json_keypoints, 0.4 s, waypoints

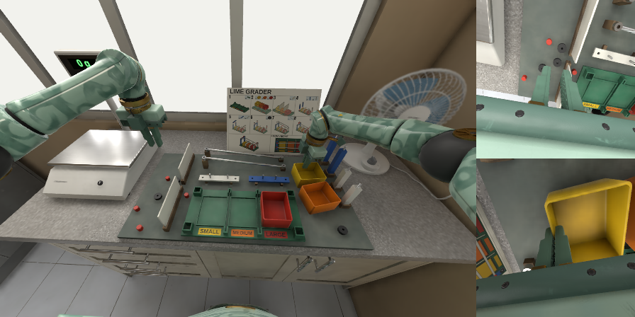R 593 -252 58, 0 0 -100, -99 -12 0, 2. L 522 289 213, 1 0 -100, 0 -100 0, 16. Base. Camera 128 4 532, 72 3 -70, 4 -100 0
{"right": {"points": [592.4, -251.7, 178.0, 603.6, -250.6, 58.0, 581.8, -253.2, 58.0]}, "left": {"points": [520.3, 289.1, 332.7, 521.5, 271.4, 212.7, 521.6, 307.3, 212.8]}, "base": [0.0, 0.0, 0.000]}

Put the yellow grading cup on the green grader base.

{"right": {"points": [588.2, -245.6, 236.6, 598.7, -244.9, 116.6, 578.7, -246.6, 116.5]}, "base": [0.2, -0.2, 0.000]}
